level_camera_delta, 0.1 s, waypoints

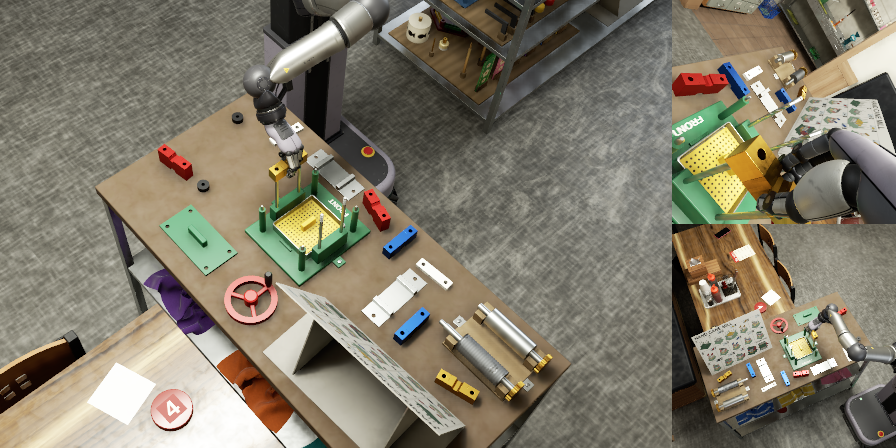R -22 1444 1099, -7 99 -7, 69 0 -73, 19, tips 12 27 106, 18 58 108, 2 58 109, -10 69 102. Base. Camera 1646, 5 84 54, 100 -6 0

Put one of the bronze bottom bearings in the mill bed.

R500551501500500500485t501522493i499488497m501488496r500500500 B500500500
